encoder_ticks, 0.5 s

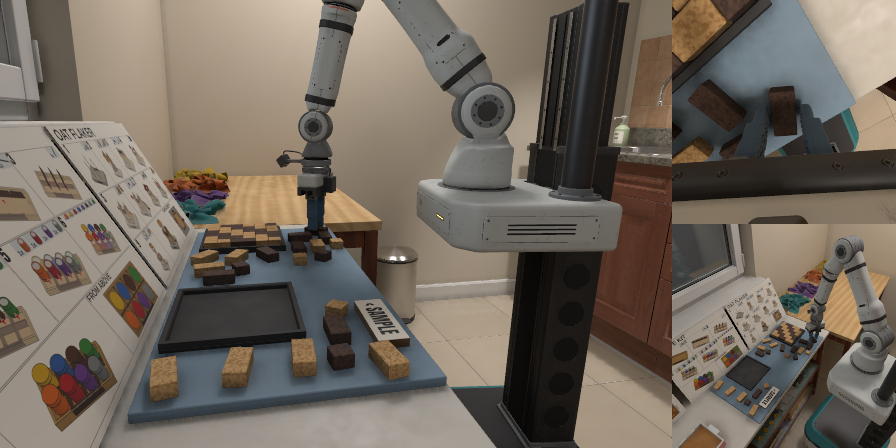R joints 10 32 136 0 12 13, 415 -63 40, 0 0 -100, -39 -92 0, 32. Torso joints 488. Camera 432 945 278, -6 -97 -23, -100 6 1
2163,2414,3592,2049,2184,2192,32,488

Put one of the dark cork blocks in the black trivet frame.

2163,2422,3591,2049,2178,2192,0,488
